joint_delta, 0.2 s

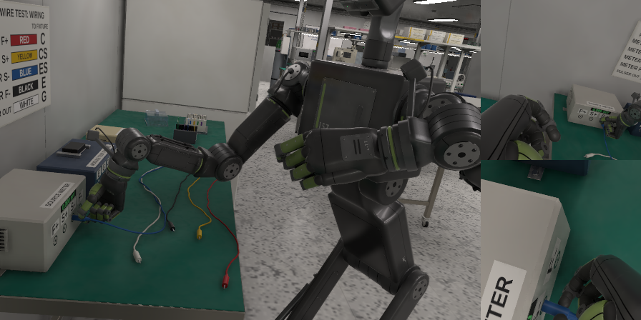R joints 36 10 -11 76 5 -89 147, 634 -244 42, 73 31 -62, -35 -60 -72, 0, tips 17 36 105, 18 57 108, 7 45 63, -10 43 56, -22 42 51. L joints 25 70 -8 119 -70 54 -144, 420 204 334, -11 -81 -58, -98 19 -8, 14, tips 17 -27 107, 18 -67 108, 6 -44 74, -10 -40 66, -21 -39 60. Torso joints 440. Base. Camera 831 623 512, -56 -77 -31, -83 55 13

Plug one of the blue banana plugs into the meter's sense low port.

R502500501495501501499501t500501499i500498498m500500501r500500500l501500500 L501500499500500500500501t500500500i500500500m500500500r500500500l500500500 B500500500
